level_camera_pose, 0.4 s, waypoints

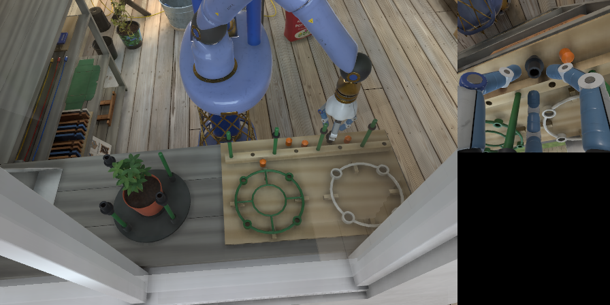R 276 810 590, 0 100 -1, 67 0 -75, 38, tips 0 -27 146, 24 14 147, -23 13 146. Base. Camera 887, -6 84 54, 100 7 0
R569702397500600499567500425038t500500500i500500500m500500500 B500500500

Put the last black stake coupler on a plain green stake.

R569709397500600500567500425027t500508500i493496500m507497500
